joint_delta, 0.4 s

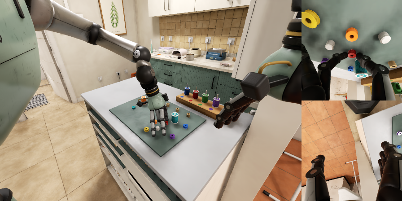R joints 121 40 -119 123 -71 16 80, 446 -190 245, 0 0 -100, 0 100 0, 126, tips 0 -75 145, 23 74 147, 0 74 147, -23 74 147. L joints 65 54 -93 114 -51 -26 2, 475 175 28, 25 -25 -94, 71 71 0, 18, tips 0 19 145, 23 -102 130, 0 -16 147, -23 -100 132. Torso joints 864. Base. Camera 211 -253 422, 36 79 -49, 90 -44 -5

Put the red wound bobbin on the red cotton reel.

R500500500499500500499500 L499498499497501500499483t500491497i500505504m500512495r500503503 B500500500
